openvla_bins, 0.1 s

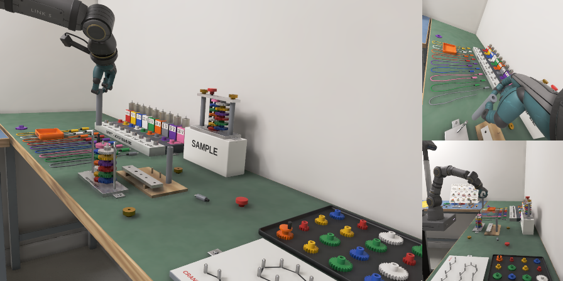R -296 -121 963, -31 90 29, 24 -22 95, 5, tips 15 26 90, 16 49 92, 5 37 53. Base. Camera 333, 7 -97 -22

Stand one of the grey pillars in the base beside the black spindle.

127 128 128 128 127 127 0 128 128 128 128 128 128 128 128 128 128 128 128
